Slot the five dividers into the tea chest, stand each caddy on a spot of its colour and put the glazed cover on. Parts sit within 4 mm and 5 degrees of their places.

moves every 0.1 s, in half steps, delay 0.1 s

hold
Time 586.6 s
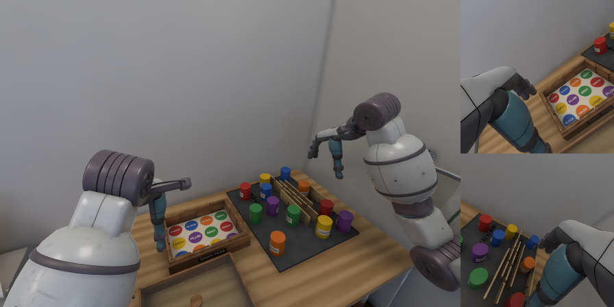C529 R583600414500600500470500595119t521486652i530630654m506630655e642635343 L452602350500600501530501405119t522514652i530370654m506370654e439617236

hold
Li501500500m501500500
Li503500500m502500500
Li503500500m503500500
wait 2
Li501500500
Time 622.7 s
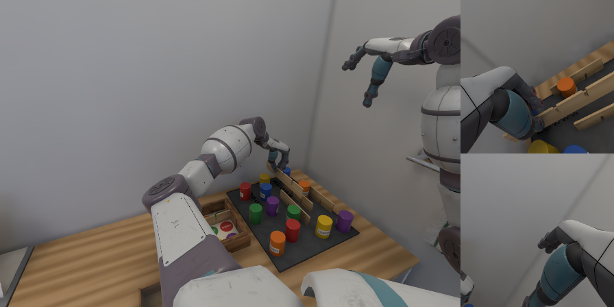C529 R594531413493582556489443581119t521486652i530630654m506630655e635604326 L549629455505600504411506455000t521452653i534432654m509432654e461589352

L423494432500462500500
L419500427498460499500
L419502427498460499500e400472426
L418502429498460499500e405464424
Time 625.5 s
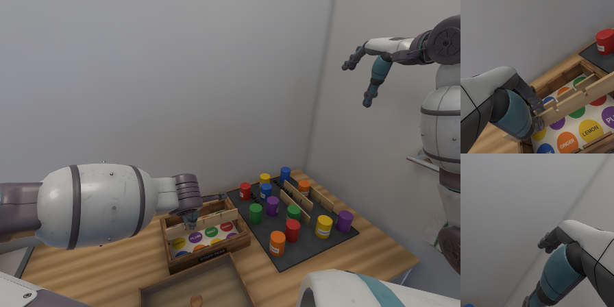C529 R594531412493582556489443581119t521486652i530630654m506630655e635604327 L464633379498600504538504408000t521452653i534432654m509432654e399536277

L501502503501496503500
L501502503502492505500
L503504502
L502504501500496504500
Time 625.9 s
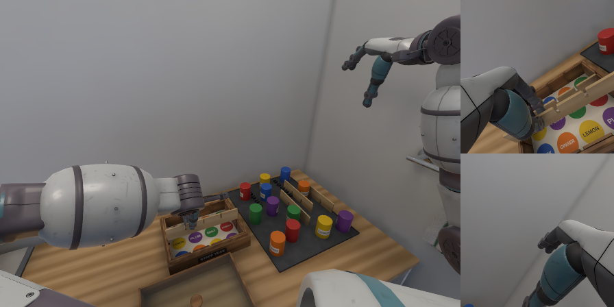C529 R594531412493582556489443581119t521486652i530630654m506630655e635604327 L464633379497600504540505409000t521452653i534432654m509432654e399537278

L502508501498498503500
L502512501498500503500
L502516501
L500518500
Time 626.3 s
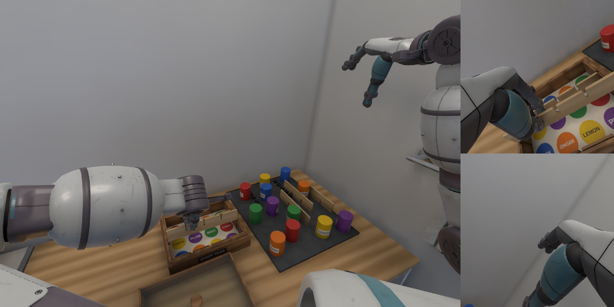C529 R594531412493582556489443582119t521486652i530630654m506630655e635604327 L465635379494600503541505409000t521452653i534432654m509432654e399539281

L500514500
L502512501
L501512498502500497500
L497514496502500492500
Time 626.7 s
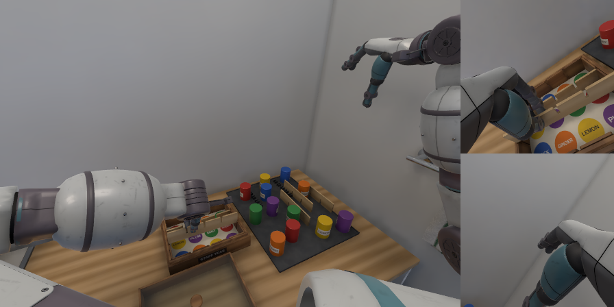C529 R594531413493582556489443582119t521486652i530630654m506630655e635604327 L465637380494600503541505409000t521452653i534432654m509432654e399541282

L497512498
L496508500502500497500
hold
hold
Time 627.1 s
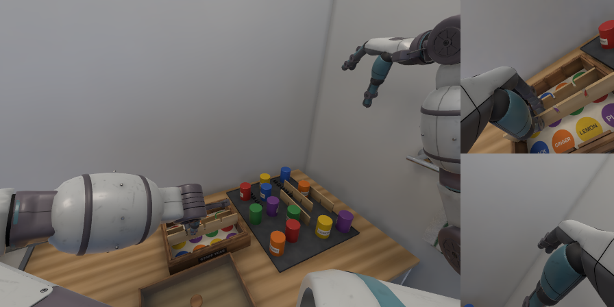C529 R594531412493582556489443581119t521486652i530630654m506630655e635604327 L465640379497600504541505409000t521452652i534432654m509432654e399540281

hold
L500514500
L500530500t502486495i498508497m500507497
L500540500t501495499i499503499m500502499
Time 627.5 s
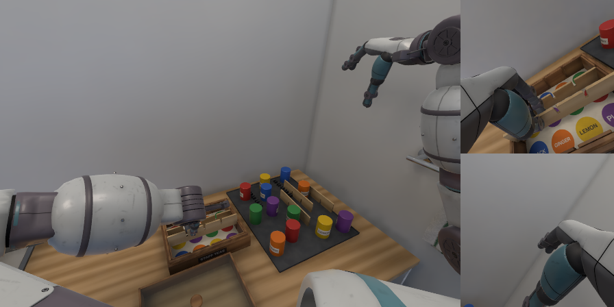C529 R594531412493582556489443581119t521486652i530630654m506630655e635604327 L464642379498600505541505409000t521452653i534432654m509432654e399540281

L500538500t500501500i500499500m500499500
L500532500
L501522498i500499500m500499500
L500510500t500500499i500499500
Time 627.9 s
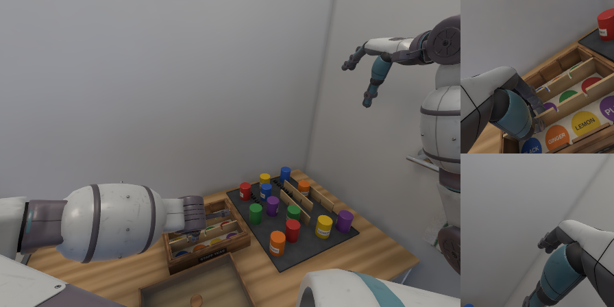C529 R594531413493582556489443582119t521486652i530630654m506630655e635604327 L464649379498600505541505409003t521454653i534431655m509430654e399543284

Lt500503500i500497500m500497500
Lt500506500i500493500m500494500
L500500500i500495500m500495500
hold
